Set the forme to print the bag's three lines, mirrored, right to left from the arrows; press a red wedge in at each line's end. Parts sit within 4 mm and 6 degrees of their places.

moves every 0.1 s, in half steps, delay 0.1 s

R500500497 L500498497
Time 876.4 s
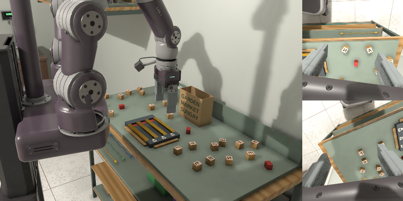C524 R515598462501600500466500594094e479490431 L419612591500600500466500594094e423502547

B501504503
B502515509
R499498501 B503530518
B504542526
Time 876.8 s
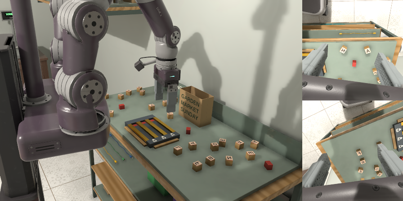C524 R515598466501600501464499593094e479490434 L416611593499600501464499593094e421502549

B505550531
B505554532
B505552531
B505546528
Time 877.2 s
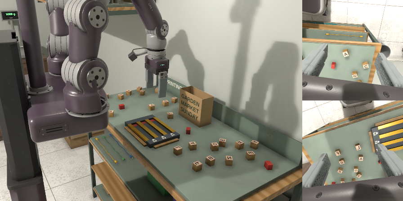C524 R506598497501600500456500590094e475490458 L397613615500600500456500590094e407502568

B504534522
B502520513
B501510505
B502511502
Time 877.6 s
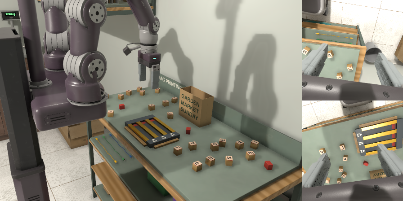C524 R501598514501600500451500587094e471490476 L384613626500600500451500587094e396501581

B505523504
B508537507
B511547510
B512552511
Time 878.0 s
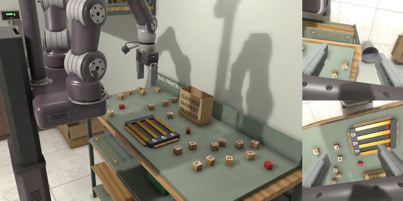C524 R497598524500600501450499586094e468490486 L380611634499600501449499586094e392502590

B512553510
B510548509
B508538508
B506526506
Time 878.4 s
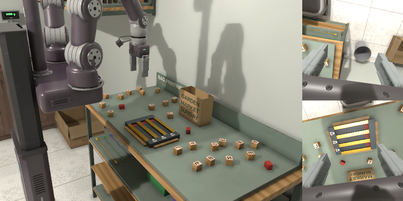C524 R489598551501600500447500585094e461490509 L368613657500600500447500585094e382502611

B503513503
hold
hold
hold
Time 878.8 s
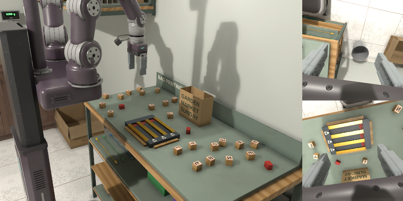C524 R487598555501600500446500584094e459490516 L365612660500600500446500584094e379501617

hold
hold
hold
hold
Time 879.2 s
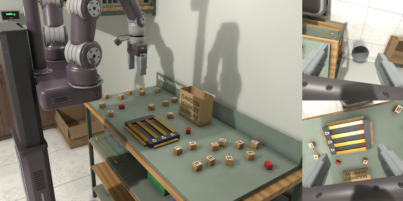C524 R487598555501600500446500584094e459490517 L365612660500600500446500584094e378502618

hold
hold
R500504497 L500504497
R499516499e500518500 L499516499e499518501
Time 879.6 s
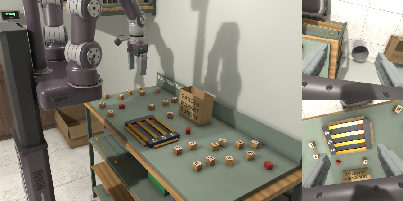C524 R487598555501600501446500584094e459490517 L365612660500600500446499584094e378501618

R500530500e499534499 L500530500e500534500
R501542499e500544500 L501540499e500544500
R500550497e503546506 L500548497e499548504
R500550497e503546506 L501550496e499548504
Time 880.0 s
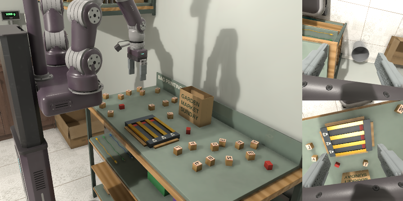C524 R487606555501600500446500584094e459496517 L365620660500600500446500584094e378508618

R500546497e503544503 L500546497e500546503
R500542497e501542501 L500540497e499542501
R500538497e499540499 L500534497e500538500
R500538497e500540500 L500538497e500540500
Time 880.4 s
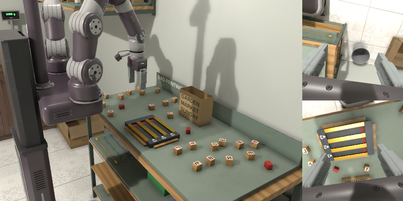C524 R487616555501600500446500584094e459505518 L365630660500600500446500584094e378518619

R500538497e500540500 L500540497e500542500
R501538499e499540499 L500536500e500540500
R501538499e499542499 L500536500e500540500
R500542497e500542500 L500540497e500544500
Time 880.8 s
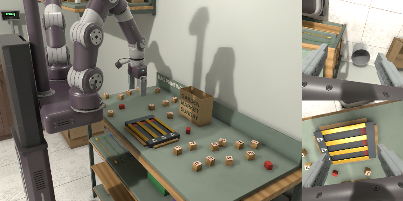C524 R487624555501600500446500584094e459514518 L365639660500600500446500584094e378526619

R500536497e499540499 L501536496e500540497
R500526497e494536492 L500526497e501534493
R500512497e494520494
hold
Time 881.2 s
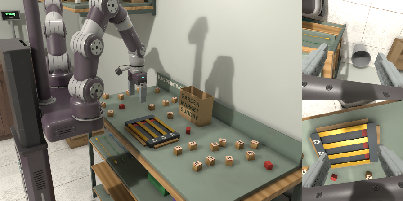C524 R487631555501600500446500584094e459523517 L365646660500600500446500584094e378535618

L501498499
hold
hold
R517506491500506500500 L510500493500502500500
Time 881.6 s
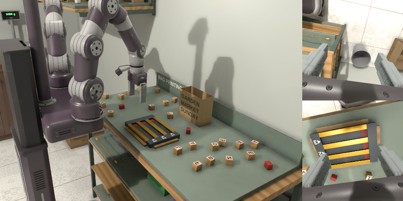C524 R487631555501600500446500584094e459523517 L365646660500600500446500584094e378535618

R539510482500514500500 L522502486500506500500
R562518474501526499500 L538506475501512501500
R577524466500538497500 L552508469503518503500
R594528460500554497500 L567510462501526504500
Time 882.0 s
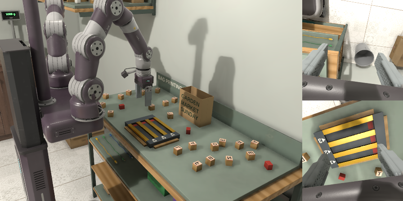C524 R497634551501600501459500591094e463525517 L371647657499600501452499587094e381534617

R605530457501568496460 L579510456501536504460
R610532456501576496460 L585512449501544504460
R608532454503580494460 L590514448502548507463
R605530455503582494488 L588516449502552507500
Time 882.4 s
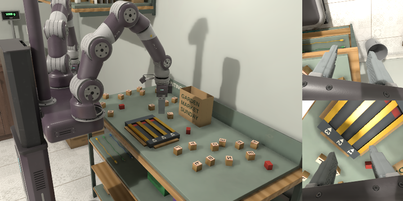C524 R519641542502600501509499600054e477531518 L388650648495600503478496597053e390532613

R604530456503582494500 L590516448500554506500
R601530456503582494500 L590514448499554507500
R603530457503582494500 L590516448500554508500
R607532456504582493500 L590518448499550507500
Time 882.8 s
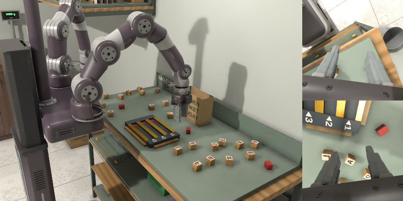C524 R541648533505600501564496577052e492540515 L408653637490599506518496598052e402533608

R610534453506580494500 L590518448497548506500
R608534454506572494500 L586518452497542506500
R605536457504564496500 L577520455497534506500
R587538465504548496500 L557528467497524503500
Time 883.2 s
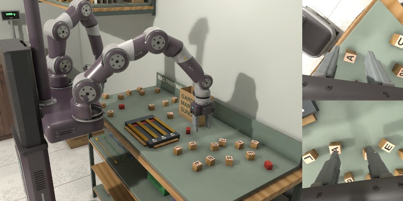C524 R564655523507600501595492531052e506553511 L427657626486599510549498587052e416536603

R563538475501532496500 L534534480499516501500
R535536487501518496500 L513534493
R511532497 L500526500499502499500
R501516501 L496514501
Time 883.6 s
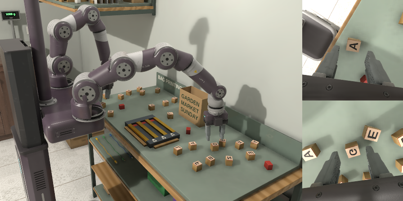C524 R576664519509600501599491510052e514567508 L434664623485598511558500582052e424542602

R499504501
hold
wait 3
R497496500
L496498501
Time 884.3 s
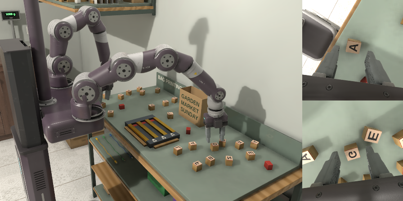C524 R576666519510600501599490510052e515569508 L434665623485598510558500582052e425543603

R497496500
hold
hold
R497498500
R497504497500500500496
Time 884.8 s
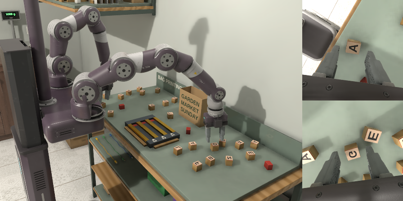C524 R576665519510600501599490510052e515568508 L433665623486598510558500582052e425543603

R497516494
R497528494499502499500
R500534497
R501528499
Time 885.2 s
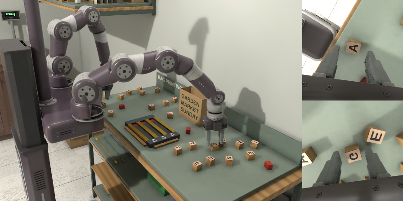C524 R576670518510600501599490510048e516570508 L433665623486598510558500582052e425543603

R501516499500500500500
R499506499500500500460
R497500500500500500460
R497498500500500500470
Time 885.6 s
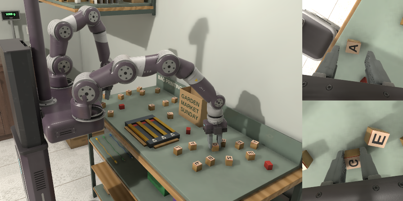C524 R577673518510600501599490510029e517574508 L433665623486598510558500582052e425543603

hold
R497490500
R497474500
R494450500500498500500
R489426500499494501500
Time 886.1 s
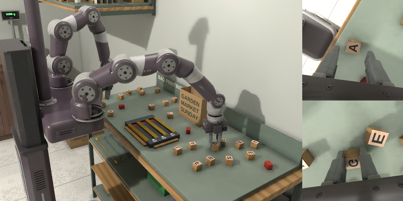C524 R577671518510600501599490510029e516572508 L433665623485598510558500582052e425543603

R468422513499488501500
R430438538499482504500
R402458558497476506500
R389476565497472509500
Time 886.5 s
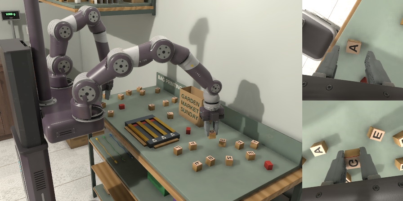C524 R569657522509600501598491518029e510558509 L433665623485598510558500582052e425543603

R386490568497470509500
R385498570497470509500
R386502568500472508500
R388504567500474508500
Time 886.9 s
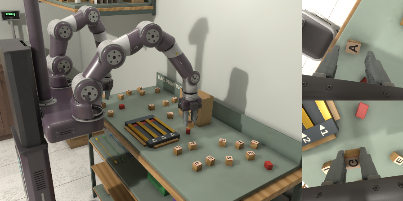C524 R546654536505600499592496539029e498547518 L433665623485598510558500582052e425543603

R402514558500480506500
R426530545500486506500
R454538528501492504500
R479540510
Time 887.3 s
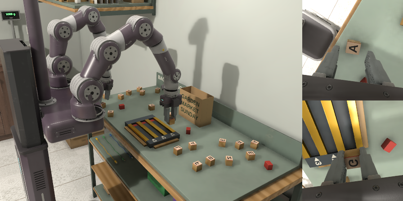C524 R526658549501600499585500552029e490545526 L433665623486598510558500582052e425543603

R496528501
R499512499
hold
hold
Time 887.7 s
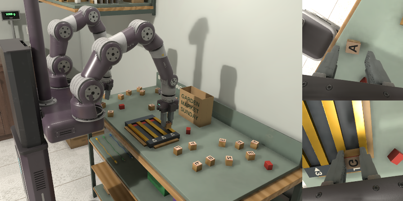C524 R524664550500600500585500553029e492549528 L433665623486598510558500582052e425543603

hold
hold
R500500497
hold
hold
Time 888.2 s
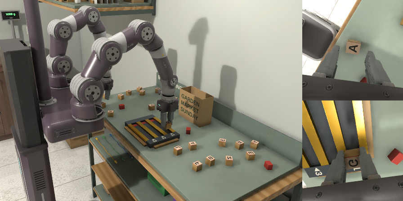C524 R524664550500600500585500553029e492549528 L433665623486598510558500582052e425543603

hold
R503508491
R507518484 L499500499500500500492
R504518487 L499508499
R501514493500500497500 L499516499
